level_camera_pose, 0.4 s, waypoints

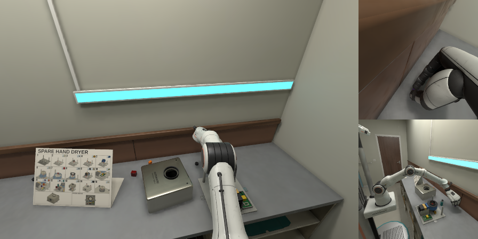R 241 738 887, -4 96 28, 95 -6 32, 0, tips 22 55 176, 23 78 178, 9 62 92, -14 58 82, -31 58 75. Base. Camera 776, 0 47 88, 100 0 0
R560684472496596528595494532000t500500500i500500500m500500500r500500500l500500500 B500500500

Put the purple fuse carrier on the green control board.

R561671469496596528595494532001t502524490i504476490m500502497r499502497l500501498
